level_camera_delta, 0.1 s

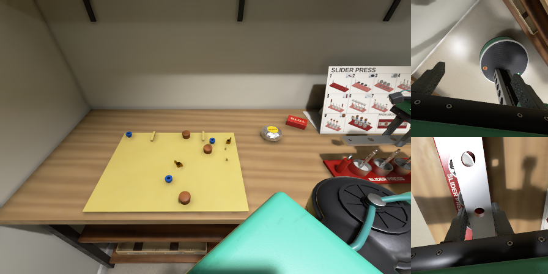R 630 382 424, 0 100 0, -4 0 100, 40. L -461 203 -59, 0 100 -1, 80 1 61, 110. Base. Head -37 42. Camera 532, 0 66 75, 100 0 0

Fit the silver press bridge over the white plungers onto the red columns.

R503500492500501500488 L500500500500500500500 B500500500 E501500
